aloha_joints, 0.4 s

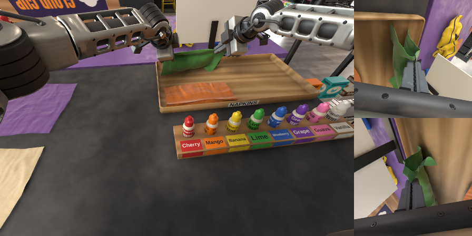R joints 97 45 -101 73 -90 39 -65, 680 -250 108, 68 26 -69, -71 0 -70, 2. L joints 94 0 -98 52 -111 47 -33, 683 -66 104, 68 -27 -69, 71 -1 70, 2. Torso joints 295. Base. Head -8 48. Camera 118 -11 366, 66 -9 -74, -14 -99 0
[1.636, -0.004, -1.713, 0.901, -1.945, 0.827, -0.576, 0.02, 1.694, 0.779, -1.768, 1.268, -1.579, 0.687, -1.137, 0.02, 0.295, 0.000, 0.000, 0.000, -0.138, 0.837]

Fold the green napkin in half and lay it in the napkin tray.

[1.674, 0.008, -1.710, 0.917, -1.963, 0.831, -0.562, 0.00, 1.728, 0.773, -1.756, 1.263, -1.588, 0.706, -1.131, 0.00, 0.295, 0.000, 0.000, 0.000, -0.141, 0.835]
